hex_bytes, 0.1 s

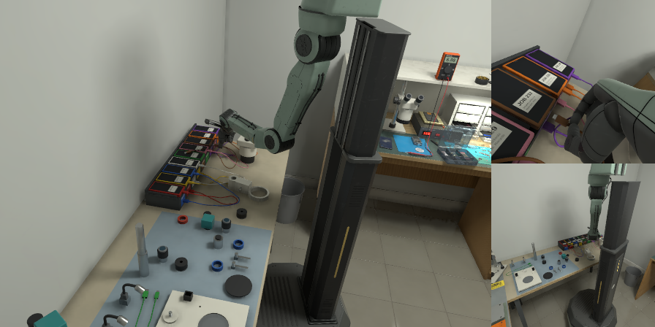R -69 923 1690, -18 98 4, 20 0 98, 0, tips 22 47 129, 25 64 132, 8 54 76, -13 51 68. Base. Camera 1745, 3 52 86, 100 -6 0

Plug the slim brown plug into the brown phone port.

80D8017FB8017E1800FFD800800800800800800800800800800800800800800800
